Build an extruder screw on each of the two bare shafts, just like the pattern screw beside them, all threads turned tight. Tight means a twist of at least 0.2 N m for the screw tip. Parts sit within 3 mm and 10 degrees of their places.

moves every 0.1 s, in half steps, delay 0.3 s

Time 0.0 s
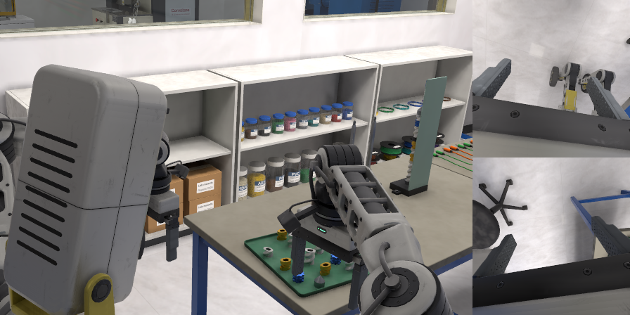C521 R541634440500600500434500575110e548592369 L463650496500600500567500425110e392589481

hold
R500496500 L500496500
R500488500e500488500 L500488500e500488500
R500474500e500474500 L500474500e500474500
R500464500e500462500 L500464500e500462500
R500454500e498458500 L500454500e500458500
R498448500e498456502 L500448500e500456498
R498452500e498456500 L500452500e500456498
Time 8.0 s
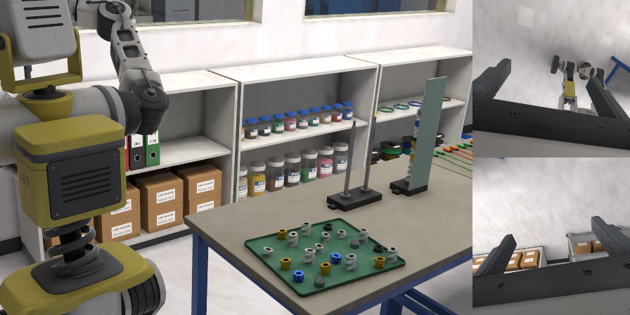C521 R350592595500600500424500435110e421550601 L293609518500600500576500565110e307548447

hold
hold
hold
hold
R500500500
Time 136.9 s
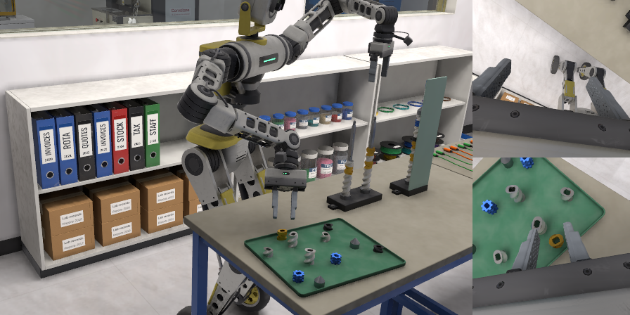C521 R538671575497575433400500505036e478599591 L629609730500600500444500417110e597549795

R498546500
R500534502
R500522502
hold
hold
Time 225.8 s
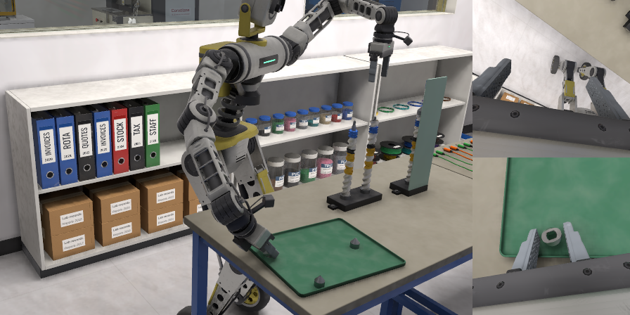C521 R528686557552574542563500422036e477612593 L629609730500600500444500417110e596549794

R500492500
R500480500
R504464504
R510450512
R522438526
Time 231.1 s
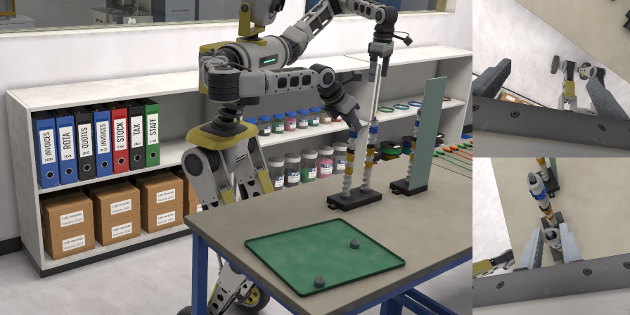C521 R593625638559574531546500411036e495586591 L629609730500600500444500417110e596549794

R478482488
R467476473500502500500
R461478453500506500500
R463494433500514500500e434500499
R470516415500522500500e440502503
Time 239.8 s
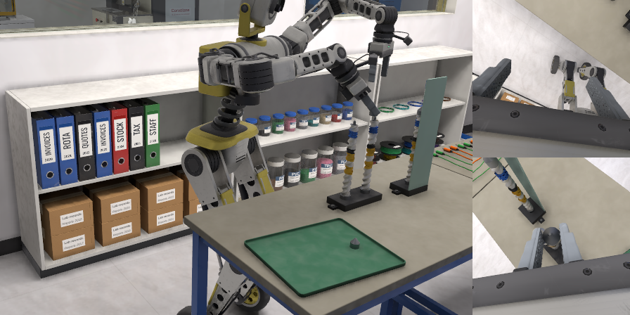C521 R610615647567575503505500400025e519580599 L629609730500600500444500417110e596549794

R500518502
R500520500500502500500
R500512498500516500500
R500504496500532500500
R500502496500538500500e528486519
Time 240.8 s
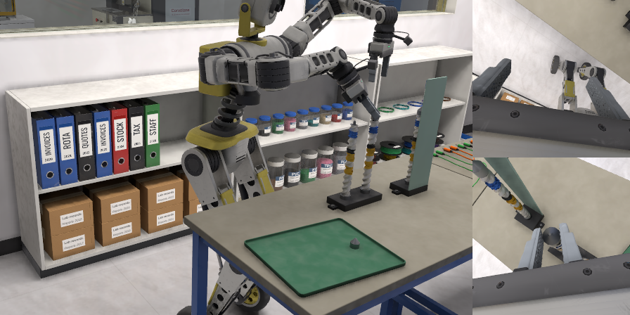C521 R611620650565574484476500403025e529579605 L629609730500600500444500417110e596549795

hold
hold
R500502498500500500510
hold
hold
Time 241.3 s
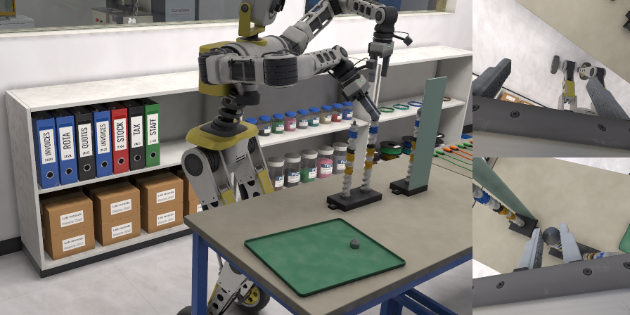C521 R611620650562574475463500407025e532579607 L629609730500600500444500417110e596549794

hold
R500500502502500508500
R500502502506500520500
R498502500510500526500
R498502500513500530500
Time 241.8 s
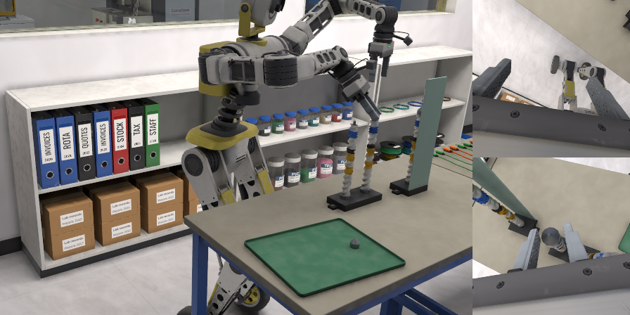C521 R611620649562575475462500407035e532579608 L629609730500600500444500417110e596549795

R498502502513500530500
R498502502513500530500
R498504502513500530500
R498502500513500530500
R498502502513500530500
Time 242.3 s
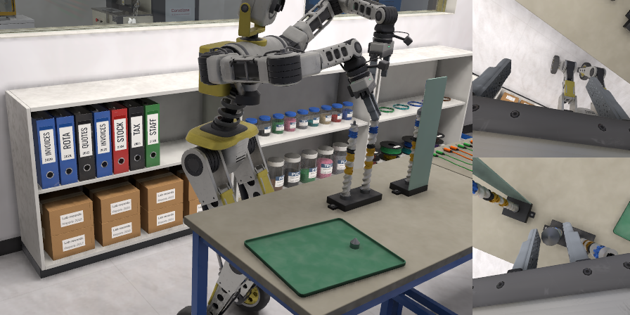C521 R611621650543589482462500407035e535578610 L629609730500600500444500417110e596549795

R498502502513500530500
R496504502513500530500
R496502500511500530500
R498502500506474524500
R500500500502432512500
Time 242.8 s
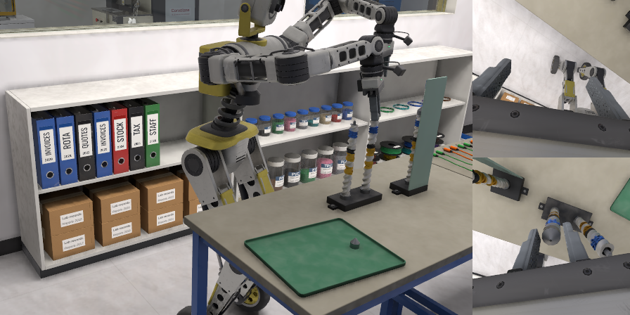C521 R610622650514599495462500407035e542579618 L629609730500600500444500417110e596549795

R500500500500402502500
R500500500500390500500
R500500500500388500500
R500500500500388500500
R500500500500390500500
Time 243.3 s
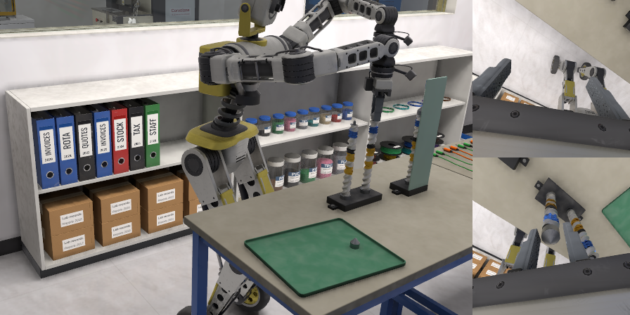C521 R610622650500600500515500401035e545580621 L629609730500600500444500417110e596549795

R500500500500390500500
R500500500500388500500
R500500500500388500500
R500500500500390500500
R500500500500390500500
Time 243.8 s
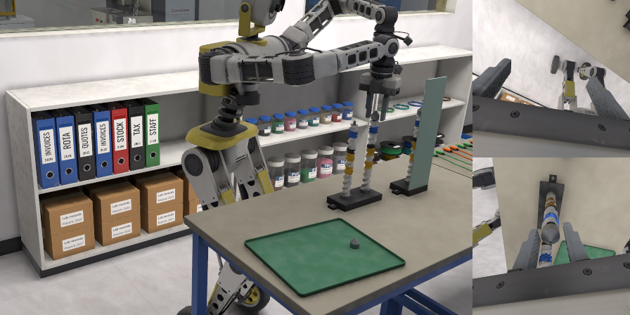C521 R610622650500600500588500453035e545580621 L629609730500600500444500417110e596549795

R500500500500390500500
R500500500500390500500
R500500500500388500500
R500500500500388500500
R500500500500390500500
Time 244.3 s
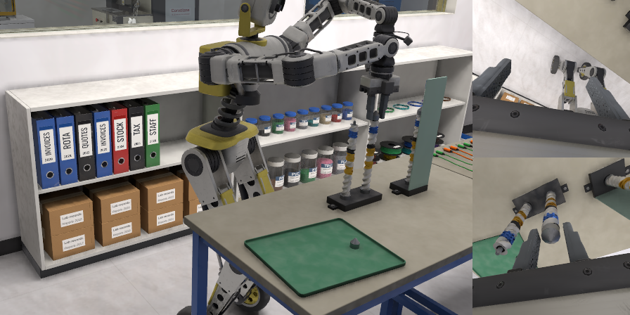C521 R610622650500600500586500552035e545581621 L629609730500600500444500417110e596549795

R500500498500390500500
R500500498500414500500
R500500500498458500500
hold
hold
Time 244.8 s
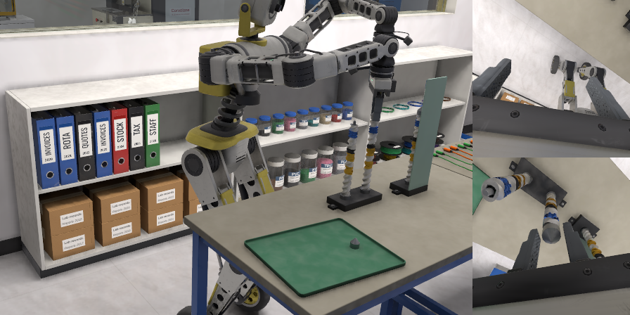C521 R610622650500600500491500600035e545582621 L629609730500600500444500417110e596549795

R500500500500500500465
hold
hold
hold
hold
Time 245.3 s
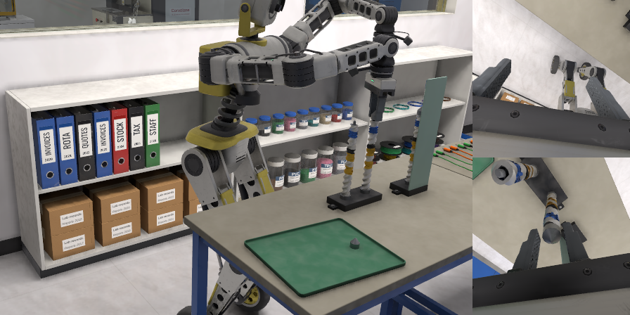C521 R609622650500600500480500598025e545581621 L629609730500600500444500417110e596549795

hold
R502500498500546500500
R502500498500592500500
R502500498500610500500
R500500498500612500500
R500500498500612500500
R500500498500610500500
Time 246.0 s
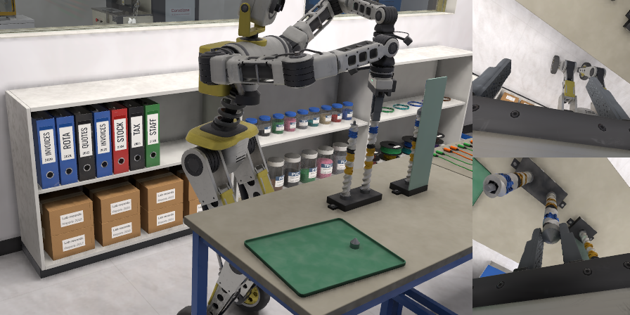C521 R609622650500600500523500597024e545581621 L629609730500600500444500417110e596549795

R500500500500610500500
R500500500500610500500
R500500500500610500500
R500500500500610500500
R502500502500612500500
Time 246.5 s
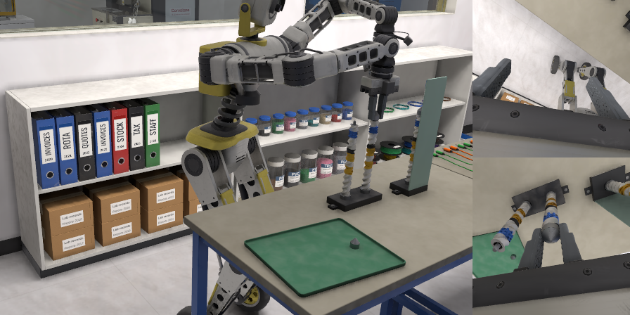C521 R610622650500600500592500540024e545581621 L629609730500600500444500417110e596549794

R502500502500612500500
R502500500498610500500
R502500500498610500500
R502502500500610498500
R504500500500610498500
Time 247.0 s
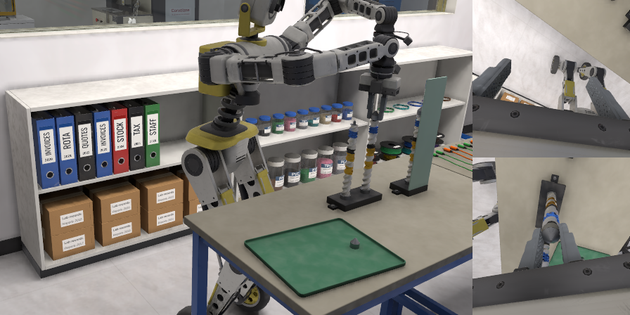C521 R609622650500600500581500442023e545580621 L629609730500600500444500417110e596549794

R504500500500610500500
R504500498500612500500
R504500498500612500500
R504500498500610500500
R504500498498610498500
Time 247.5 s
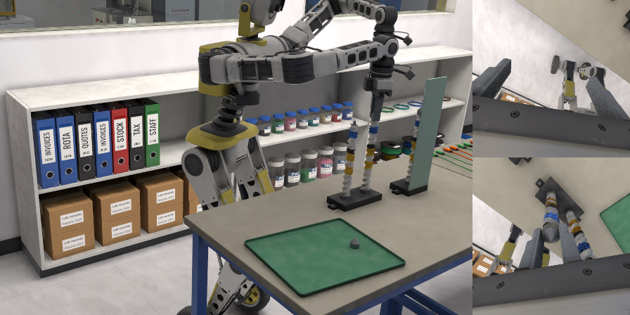C521 R609622650500600500483500402023e545579621 L629609730500600500444500417110e596549795

R502500498498610500500
R502500496500612500500
R502500496500612500500
R502500496498610500500
R502500496498610500500
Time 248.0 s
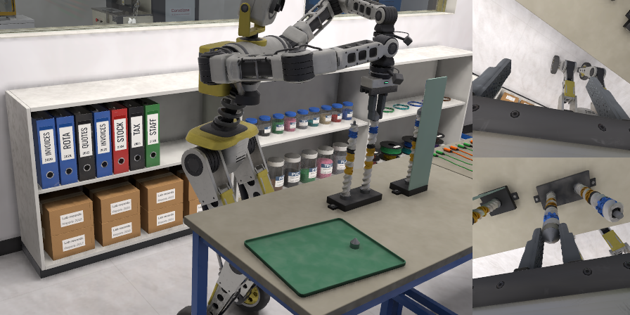C521 R609622651500600500407500464023e544578621 L629609730500600500444500417110e596549795

R502500496500612500500
R502500496500604500500
R500500496500564500500
R500500498500524500500
hold
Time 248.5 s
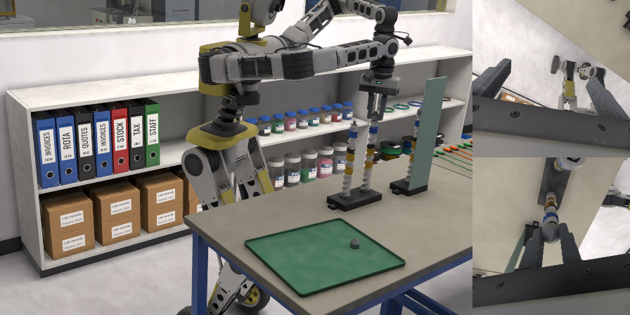C521 R610622651500600500421500561023e544576621 L629609730500600500444500417110e596549795

hold
R500500498500500500511
hold
hold
R500500500
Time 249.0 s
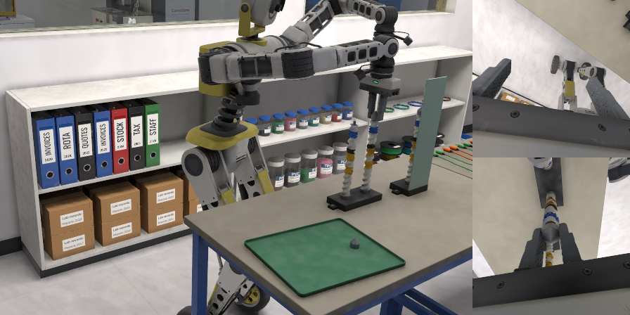C521 R610622651500600500434500575026e544576621 L629609730500600500444500417110e596549794

R500500500500492500500
R500500500500454500500
R500500500500412500500
R500502500498392500500
R500502500498388500500
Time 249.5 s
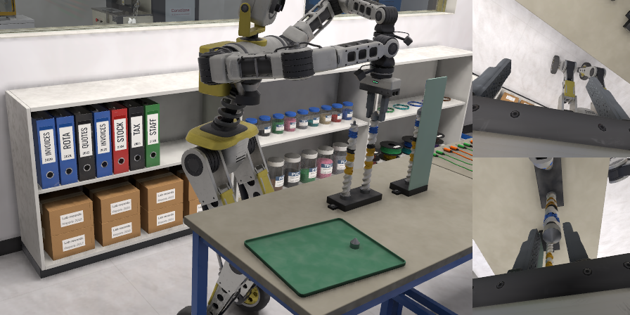C521 R610622650500600500429500571034e544577621 L629609730500600500444500417110e596549795

R500500500500388500500
R500498500500388500500
R500500500500388500500
R500500502500388500500
R500500500500390500500
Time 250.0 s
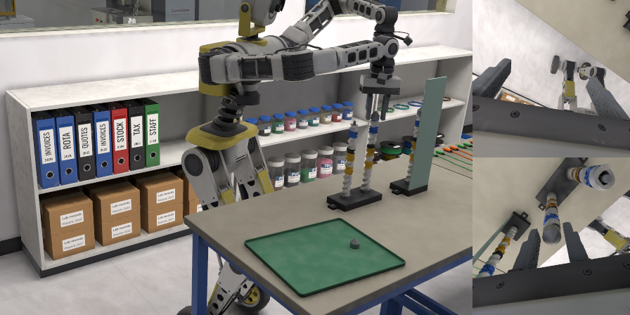C521 R610622650500600500401500489034e544578621 L629609730500600500444500417110e596549795

R500500500500390500500
R500500500500388500500
R500500500500388500500
R500500500500388500500
R500500500500388500500
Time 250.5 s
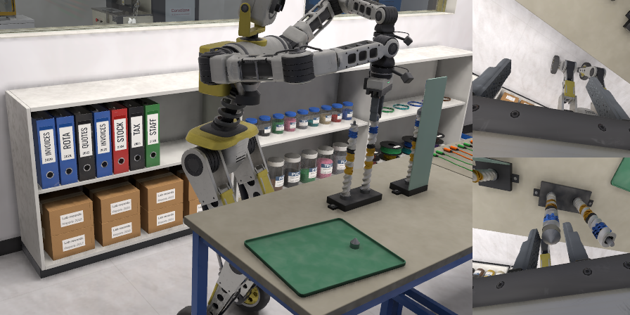C521 R610622650500600500468500405034e545579621 L629609730500600500444500417110e596549795

R500500500500388500500
R500500500500388500500
R500500500500388500500
R500500500500388500500
R500500500500390500500
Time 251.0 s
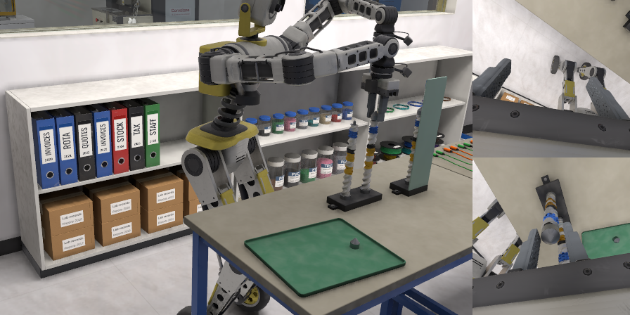C521 R610622650500600500566500425034e545580621 L629609730500600500444500417110e596549795

R500500500500390500500
R500500500500388500500
R500500500500388500500
R500500500500388500500
R500500500500388500500
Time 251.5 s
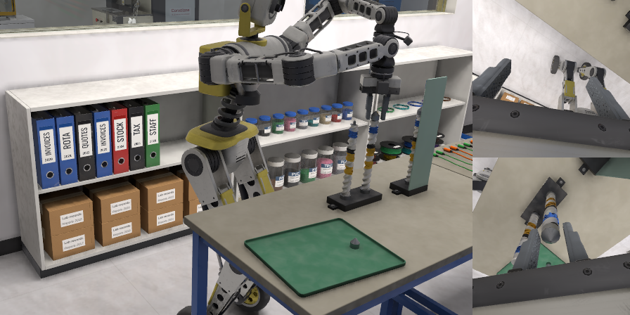C521 R610622650500600500598500519034e545581621 L629609730500600500444500417110e596549795

R500500500500388500500
R500500500500390500500
R500500500500390500500
R500500500498396500500
R500500500498434500500
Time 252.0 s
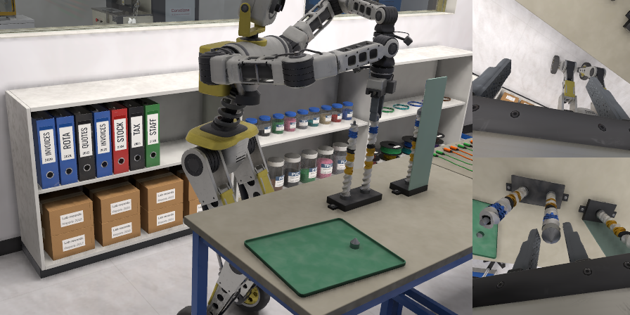C521 R610622650500600500533500594034e545581621 L629609730500600500444500417110e596549795

R500500500500476500500
hold
R500500500500500500466
hold
hold
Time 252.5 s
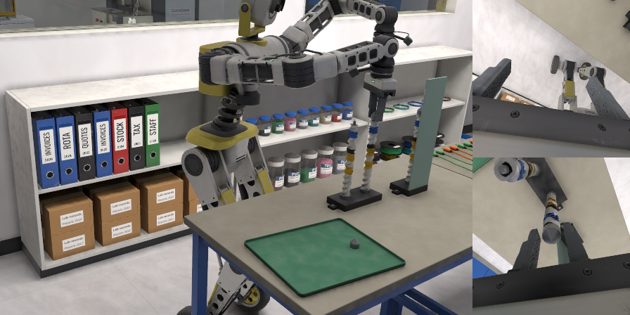C521 R610622650500600500474500596034e545582621 L629609730500600500444500417110e596549795

hold
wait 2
R502500498500546500500
R502500498500592500500
R502500498500612500500
R500500498500614500500
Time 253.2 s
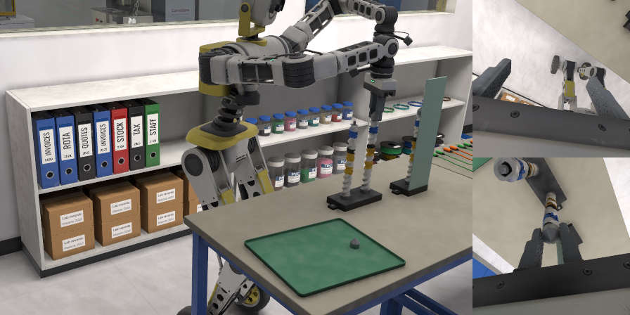C521 R609622650500600500486500599025e545582621 L629609730500600500444500417110e596549795

R500500498500612500500
R502500498500612500500
R502500498500612500500
R502500498500612500500
R502500498500612500500
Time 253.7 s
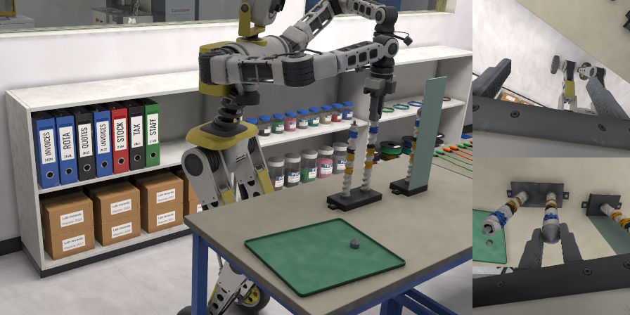C521 R609622650500600500578500563025e545581621 L629609730500600500444500417110e596549795

R502500498500612500500
R502500498500612500500
R502500498500612500500
R502500498500612500500
R502500498500612500500
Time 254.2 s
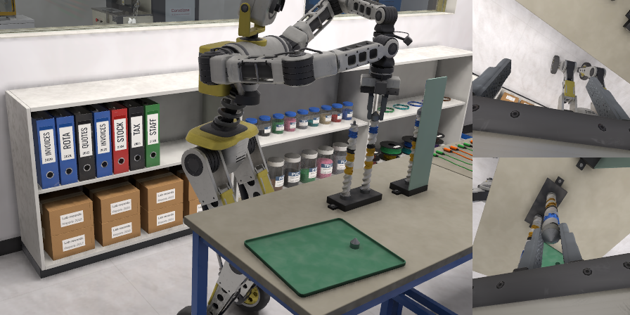C521 R609622650500600500593500464025e545580621 L629609730500600500444500417110e596549795

R502500498500612500500
R502500498500612500500
R502500498500612500500
R502500498500612500500
R502500498500612500500
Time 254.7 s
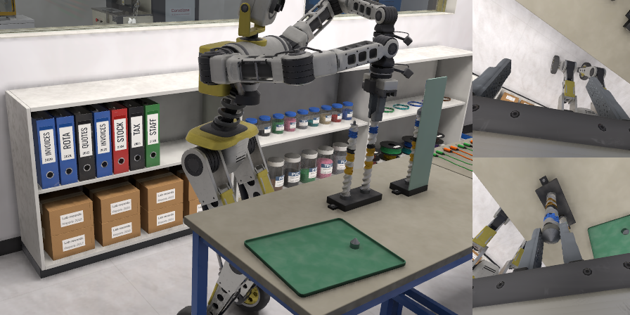C521 R609622650500600500527500404025e545580621 L629609730500600500444500417110e596549795

R502500498500612500500
R502500498500612500500
R502500498500612500500
R502500498500612500500
R502500498500614500500
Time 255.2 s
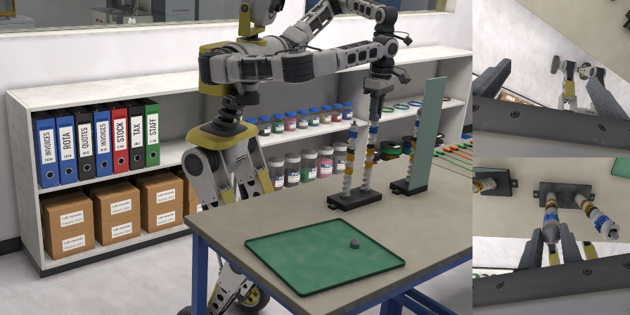C521 R609622650500600500431500428025e545579621 L629609730500600500444500417110e596549795

R502500498500612500500
R502500498500612500500
R502500498500612500500
R502500498500604500500
R502500498500566500500
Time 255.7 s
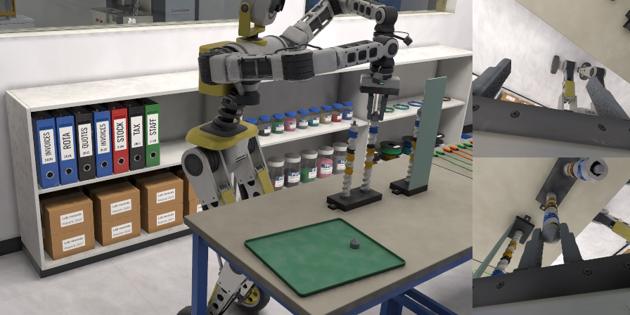C521 R609622650500600500406500534025e544577621 L629609730500600500444500417110e596549795

R502500498500526500500
hold
hold
R502500498500498500510
hold
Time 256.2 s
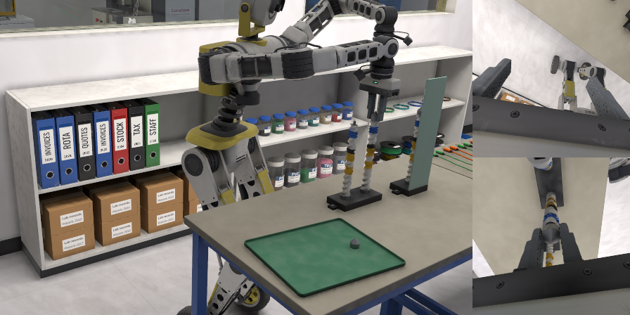C521 R609622650500600500434500575025e544576621 L629609730500600500444500417110e596549795

hold
hold
R498500502500492500500
R498500500500454500500
R500500500500412500500
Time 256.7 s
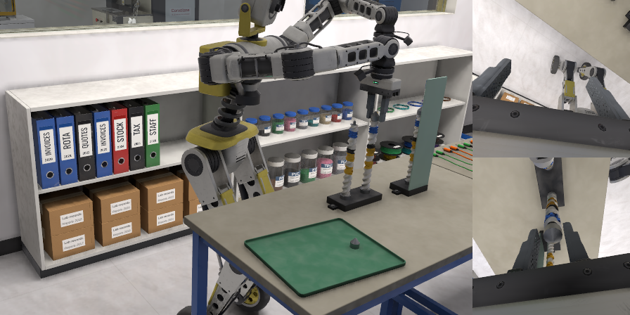C521 R610622650500600500434500575035e544576621 L629609730500600500444500417110e596549794

R500502500500392500500
R500502500500388500500
R500500500500388500500
R500498500500388500500
R500500500500388500500
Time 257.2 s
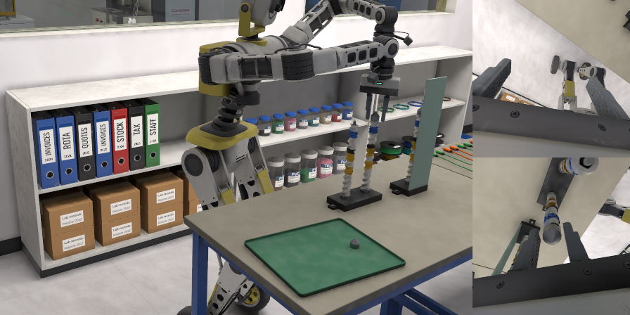C521 R610623650500600500400500510035e544578621 L629609730500600500444500417110e596549795

R500500500500388500500
R500500500500388500500
R500500500500390500500
R500500500500390500500
R500500500500388500500
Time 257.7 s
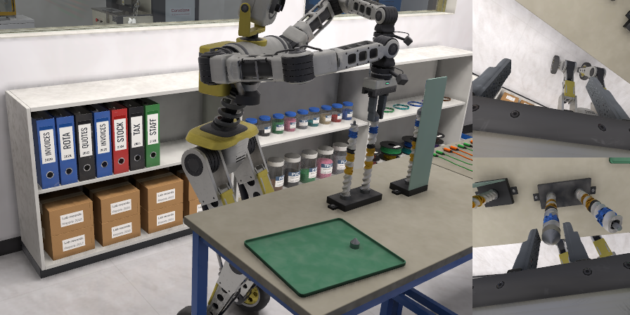C521 R610622650500600500441500419035e545579621 L629609730500600500444500417110e596549795

R500500500500388500500
R500500500500388500500
R500500500500388500500
R500500502500388500500
R500500502500388500500
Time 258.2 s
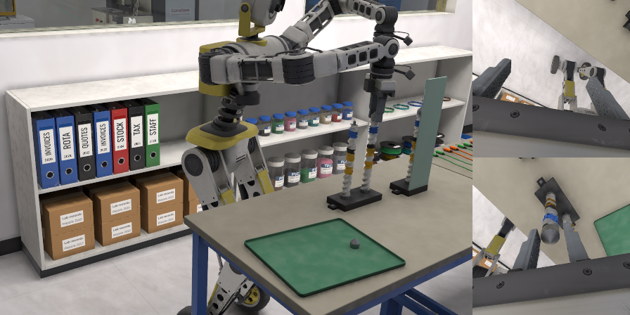C521 R610623650500600500540500408035e545580621 L629609730500600500444500417110e596549795

R500500500500388500500
R500500498500388500500
R500500498500388500500
R500500500500388500500
R500500500500390500500
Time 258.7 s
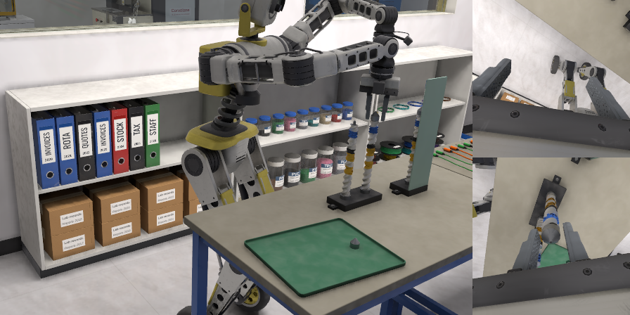C521 R610622650500600500598500478035e545580621 L629609730500600500444500417110e596549795

R500500500500390502500
R500500500500388502500
R500500500500388500500
R500500500500388500500
R500500500500388500500
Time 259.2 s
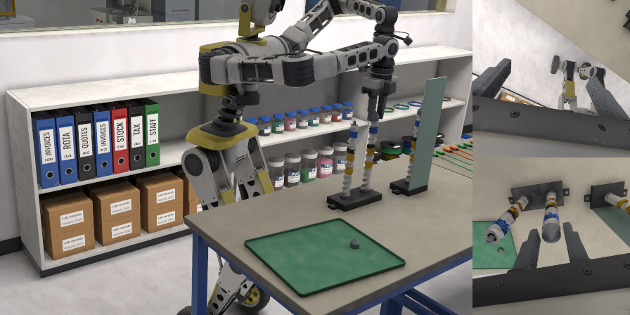C521 R610622650500600500560500580035e545581621 L629609730500600500444500417110e596549795

R500500500500396500500
R500500500500434500500
hold
hold
R500500500500500500465
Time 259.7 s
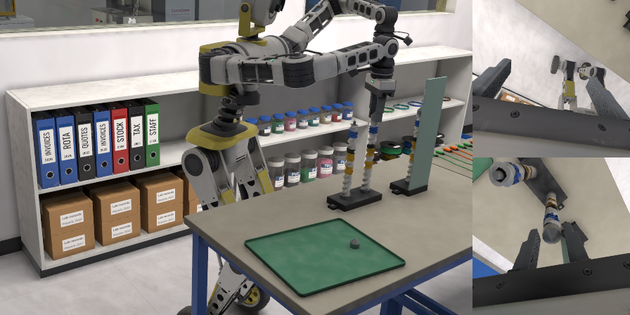C521 R610622650500600500477500597035e545582621 L629609730500600500444500417110e596549795

hold
hold
hold
hold
hold
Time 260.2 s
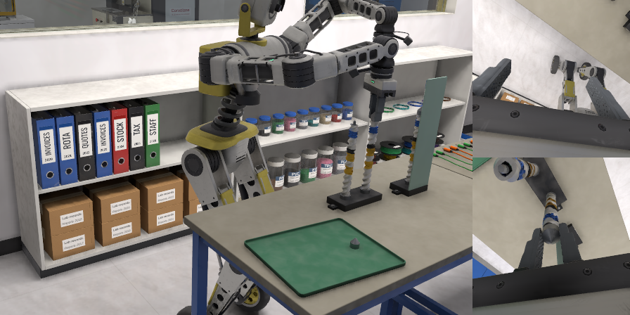C521 R609622650500600500473500596024e545582621 L629609730500600500444500417110e596549795

R502500498500546500500
R502500498500594500500
R502500498500612500500
R502500498500612500500
R500500498500614500500
R500500498500614500500
R500500498500614500500
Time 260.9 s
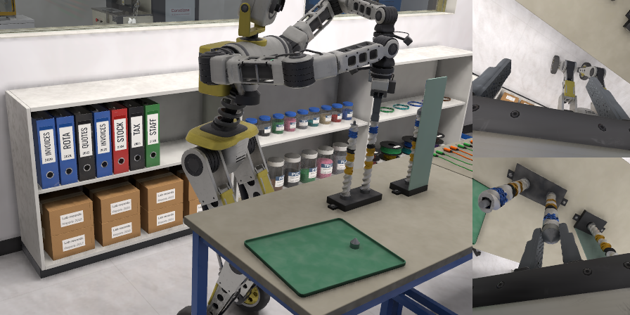C521 R610623650500600500545500589023e545581621 L629609730500600500444500417110e596549795

R502500498500614500500
R502500498500612500500
R502500498500612500500
R502500498500614500500
R502500498500614500500
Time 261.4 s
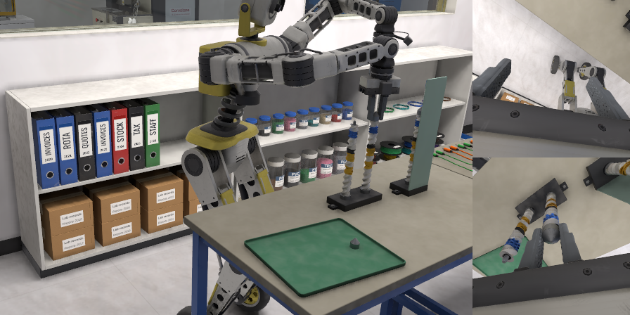C521 R609623650500600500600500506023e545581621 L629609730500600500444500417110e596549795

R502500498500614500500
R502500498500614500500
R502500498500614500500
R502500498500614500500
R502500498500614500500
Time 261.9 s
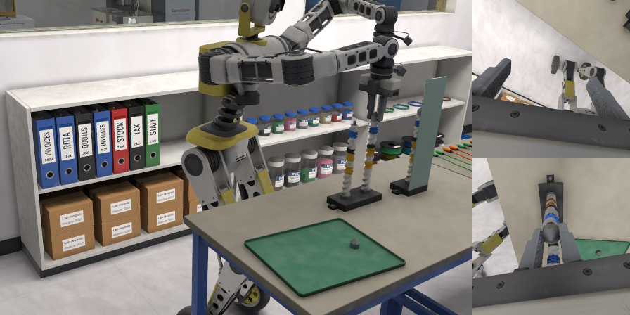C521 R609623650500600500555500417023e545580621 L629609730500600500444500417110e596549795

R502500498500614500500
R502500498500614500500
R502500498500614500500
R502500498500612500500
R502500498500612500500
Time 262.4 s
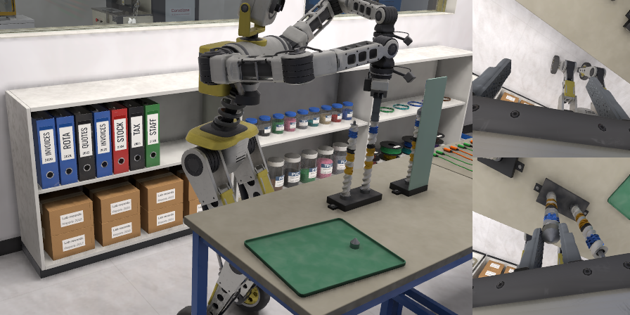C521 R609623650500600500456500410023e545579621 L629609730500600500444500417110e596549795

R502500498500614500500
R502500498500614500500
R502500498500614500500
R502500498500614500500
R502500498500614500500
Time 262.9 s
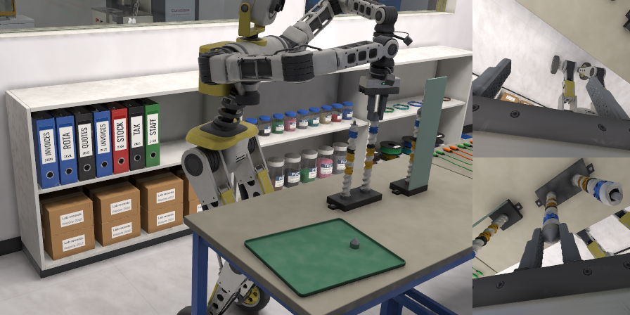C521 R609623651500600500400500492023e544578621 L629609730500600500444500417110e596549795

R502500498500606500500
R502500498500568500500
hold
hold
hold
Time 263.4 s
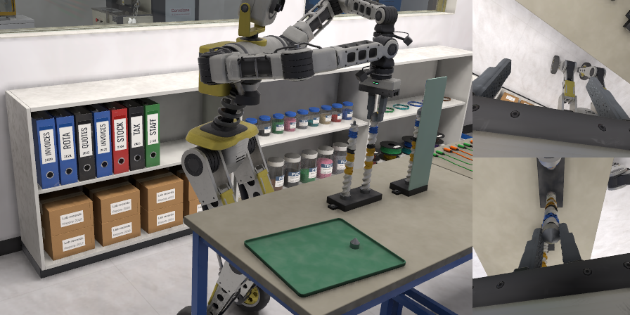C521 R610623650500600500432500574023e544577621 L629609730500600500444500417110e596549795

R500500498500502500511
hold
hold
hold
R500500502500474500500
R500500500500430500500
